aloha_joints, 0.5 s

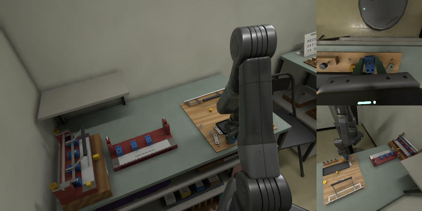R joints 56 42 109 0 29 -25, 221 -352 35, 0 0 -100, 51 86 0, 33. Torso joints 485. Base. Camera 107 386 851, 47 -62 -63, -84 -54 -10
[0.972, 0.732, 1.905, 0.005, 0.501, -0.436, 0.30, 0.485, 0.000, 0.000, 0.000]

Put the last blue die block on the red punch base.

[0.971, 0.737, 1.907, 0.006, 0.494, -0.435, 0.00, 0.485, 0.000, 0.000, 0.000]
